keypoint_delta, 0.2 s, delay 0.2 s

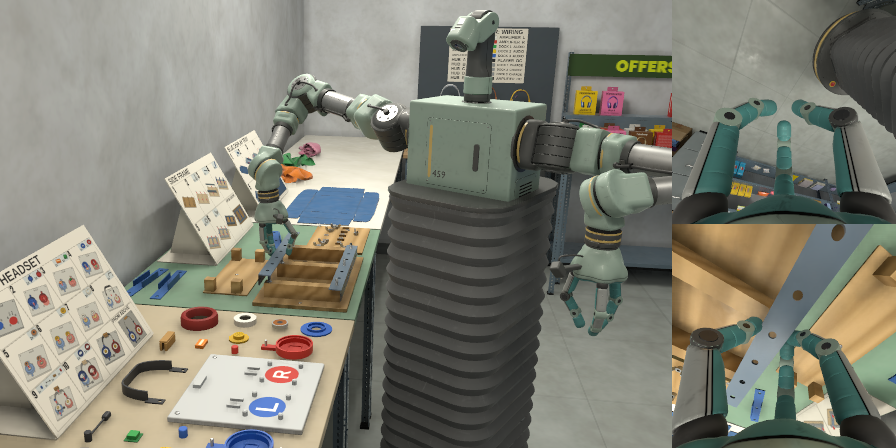R -164 628 1806, 11 99 -2, -98 11 15, 21, tips 0 -36 147, 5 8 147, -6 8 147. L 467 514 1101, 0 100 0, -78 0 63, 21, tips 0 19 146, 16 -9 147, -16 -9 147. Base. Camera 702, 0 29 96, 100 -1 0

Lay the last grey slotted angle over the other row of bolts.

R506502500478504500507499496t500518494i483485487m517486487 L500500500497500503504500497t500500501i500500500m500500500 B500500500
